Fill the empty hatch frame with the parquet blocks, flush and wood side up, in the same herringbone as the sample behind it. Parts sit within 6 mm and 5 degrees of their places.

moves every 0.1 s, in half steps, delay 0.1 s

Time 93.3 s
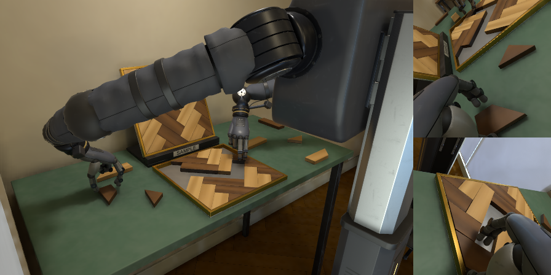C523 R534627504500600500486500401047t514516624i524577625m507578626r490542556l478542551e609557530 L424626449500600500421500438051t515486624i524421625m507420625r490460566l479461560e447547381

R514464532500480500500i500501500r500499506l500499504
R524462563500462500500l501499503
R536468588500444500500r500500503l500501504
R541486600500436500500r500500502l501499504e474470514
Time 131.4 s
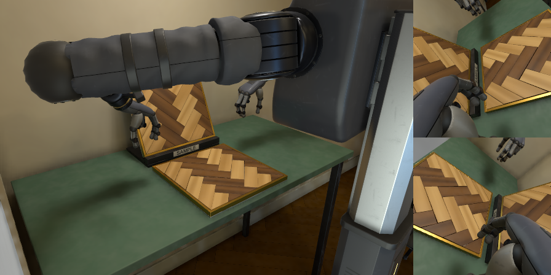C523 R544593528500600500413500450058t515511624i524583626m506583626r490540566l479539559e640535531 L454593459500600500442500418058t515490625i524417625m506416626r490459566l479461560e443524365

hold
R500500500500500500500
hold
R500500500
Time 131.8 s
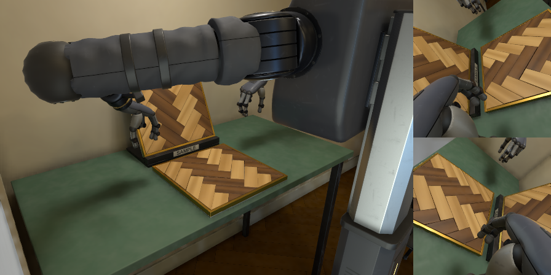C523 R545593529500600500414500449058t515511624i524583626m506583626r490540566l479539559e641534530 L453593459500600500442500418058t515490625i524417625m506416626r490459566l479461560e443524365

hold
hold
hold
hold
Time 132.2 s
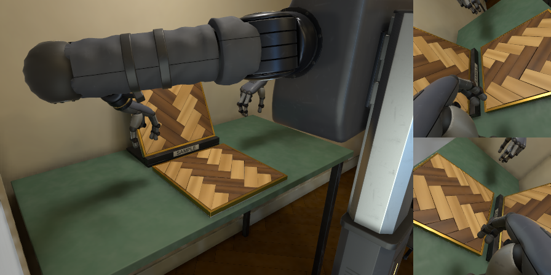C523 R545593529500600500414500449058t515511624i524583626m506583626r490540566l479539559e641534530 L453593459500600500442500418058t515490625i524417625m506416626r490459566l479461560e443524365

hold
hold
hold
hold
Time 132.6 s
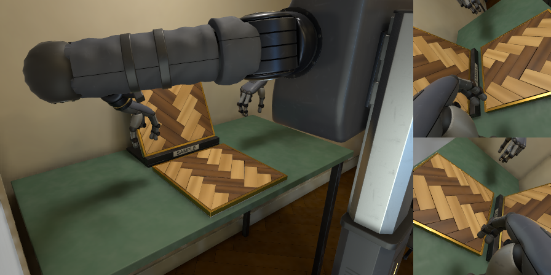C523 R545593529500600500414500449058t515511624i524583626m506583626r490540566l479539559e641534530 L453593459500600500442500418058t515490625i524417625m506416626r490459566l479461560e443524365

done
